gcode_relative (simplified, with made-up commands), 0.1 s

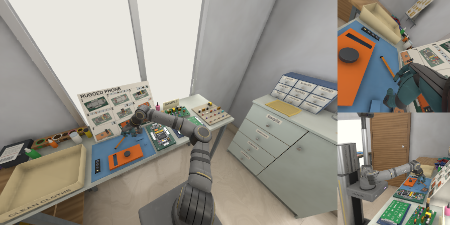R 522 129 880, 0 -1 -100, 49 87 -1, 13, tips 14 21 91, 14 58 92, 5 36 62. Base. Camera 16 119 1436, 69 -35 -63, -46 -89 0

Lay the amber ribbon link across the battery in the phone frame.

G91 G1 X1.3 Y11.9 Z-1.9 A0.0 B0.0 C-3.2 S13.8
